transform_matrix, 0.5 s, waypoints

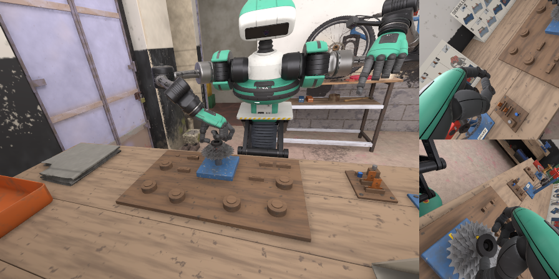R 484 -135 122, 0 0 -100, -28 96 0, 29, tips 16 16 107, 16 77 108, 7 44 74, -10 40 66, -21 39 59. L 395 300 281, 0 -1 -100, -91 42 0, 0, tips 33 -78 94, 29 -110 122, 6 -40 64, -10 -38 59, -22 -37 54. Base. Camera 1054 43 421, -85 -31 -43, -29 95 -10
right matrix: -0.960 -0.281 0.001 0.484 -0.281 0.960 0.004 -0.135 -0.002 0.003 -1.000 0.122; gripper: 0.029; thumb: 0.016 0.016 0.107; index: 0.016 0.077 0.108; middle: 0.007 0.044 0.074; ring: -0.010 0.040 0.066; little: -0.021 0.039 0.059
left matrix: -0.423 -0.906 -0.002 0.395 -0.906 0.423 -0.008 0.300 0.008 -0.001 -1.000 0.281; gripper: 0.000; thumb: 0.033 -0.078 0.094; index: 0.029 -0.110 0.122; middle: 0.006 -0.040 0.064; ring: -0.010 -0.038 0.059; little: -0.022 -0.037 0.054
base: 0.000 0.000 0.000

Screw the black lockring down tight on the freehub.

right matrix: -0.246 -0.969 0.001 0.483 -0.969 0.246 0.003 -0.136 -0.003 0.000 -1.000 0.117; gripper: 0.013; thumb: 0.017 0.027 0.106; index: 0.017 0.069 0.108; middle: 0.007 0.044 0.073; ring: -0.010 0.040 0.065
left matrix: -0.423 -0.906 -0.003 0.395 -0.906 0.423 -0.009 0.300 0.009 -0.001 -1.000 0.281; index: 0.029 -0.110 0.121; ring: -0.010 -0.037 0.059
